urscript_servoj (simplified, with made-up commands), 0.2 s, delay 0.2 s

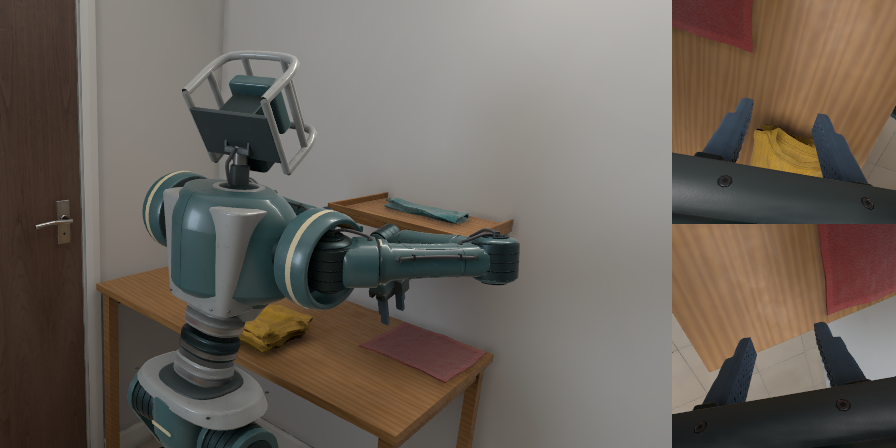R joints 95 45 -102 127 -110 79 -6, 414 -144 222, 32 1 -95, 95 1 32, 55. L joints 87 27 -92 118 67 -89 2, 417 54 221, 32 1 -95, -95 -1 -32, 55. Torso joints 451. Base. Camera -679 -835 754, 75 62 -24, 65 -76 8
right: servoj([1.6661, 0.7885, -1.7744, 2.2080, -1.9243, 1.3716, -0.1087])
right: rq_move(129)
left: servoj([1.5129, 0.4686, -1.6080, 2.0539, 1.1665, -1.5595, 0.0312])
left: rq_move(127)
set_torso([0.451])
set_base([0.000, 0.000, 0.0000])

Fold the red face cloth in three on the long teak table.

right: servoj([1.6819, 0.7902, -1.7615, 2.2113, -1.9007, 1.3840, -0.1136])
left: servoj([1.5278, 0.4688, -1.5970, 2.0559, 1.1868, -1.5688, 0.0286])
set_torso([0.409])
set_base([0.000, 0.000, -0.0002])
